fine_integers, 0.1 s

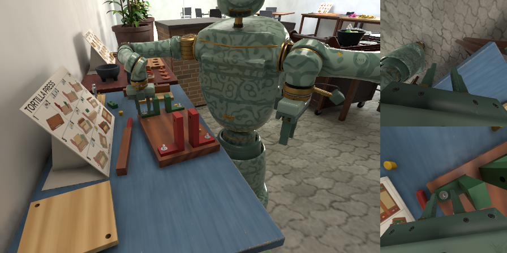R 418 -285 58, -6 -5 -100, -68 73 0, 32. L 442 304 143, 0 0 -100, 99 -11 0, 36. Base. Camera 1004 378 483, -70 -50 -51, -57 82 -3
41762,-28532,5778,11184,-28506,417,3184,44237,30393,14307,-23348,-21007,1,3587,0,0,0

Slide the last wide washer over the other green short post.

41801,-28532,6027,11187,-28496,406,3187,44261,30385,14294,-23345,-21005,5,3587,1,3,4
